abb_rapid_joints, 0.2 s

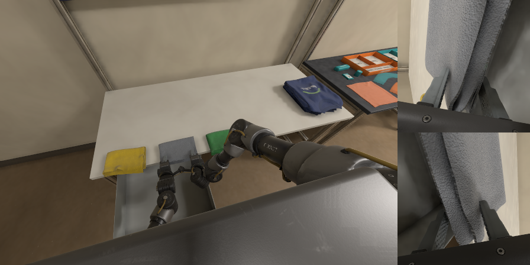R joints 56 2 -146 77 22 -78 35, 510 -78 819, 87 0 -50, 50 0 87, 47. L joints -4 -7 -30 76 31 -14 -89, 510 80 819, 87 0 -50, -50 -1 -87, 44. Torso joints 918. Base. Head -14 54. Camera 120 -18 1604, 56 -14 -81, -25 -97 0
T_ROB_R: MoveAbsJ [55.6,2.3,-146.4,76.8,22.3,-78.3,34.5], vmax, fine, tool0;
T_ROB_R: g_MoveTo 47.3;
T_ROB_L: MoveAbsJ [-3.7,-6.9,-30.2,76.1,30.8,-14.3,-89.5], vmax, fine, tool0;
T_ROB_L: g_MoveTo 44.0;
Set_torso [918.4];
Set_base [0.0,0.0,0.0];
Set_head [-14.2,54.4];

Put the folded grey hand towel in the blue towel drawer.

T_ROB_R: MoveAbsJ [55.4,2.4,-146.4,76.8,23.3,-78.4,33.7], vmax, fine, tool0;
T_ROB_R: g_MoveTo 42.1;
T_ROB_L: MoveAbsJ [-3.9,-6.8,-30.2,76.2,30.8,-14.2,-89.4], vmax, fine, tool0;
T_ROB_L: g_MoveTo 39.0;
Set_base [-0.1,0.0,0.0];
Set_head [-14.3,54.4];
